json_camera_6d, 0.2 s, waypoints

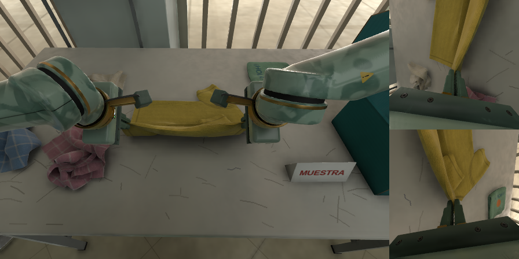R 124 -17 438, 0 14 99, -1 -99 14, 4. L -168 -15 436, 1 14 99, -1 99 -14, 4. Base. Head 0 52. Camera 411, 0 -62 -79
{"right": {"position": [0.124, -0.017, 0.438], "rotation": [-1.000, 0.007, -0.004, -0.007, -0.991, 0.136], "gripper": 0.004}, "left": {"position": [-0.168, -0.015, 0.436], "rotation": [1.000, 0.007, -0.012, -0.009, 0.990, -0.140], "gripper": 0.004}, "base": [0.000, 0.000, 0.000], "head": [0.000, 0.907]}

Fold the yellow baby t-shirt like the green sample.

{"right": {"position": [0.124, 0.012, 0.439], "rotation": [-1.000, 0.006, -0.005, -0.007, -0.985, 0.171], "gripper": 0.006}, "left": {"position": [-0.169, 0.014, 0.437], "rotation": [1.000, 0.007, -0.012, -0.009, 0.985, -0.175], "gripper": 0.000}, "base": [0.000, 0.000, 0.000], "head": [0.000, 0.907]}
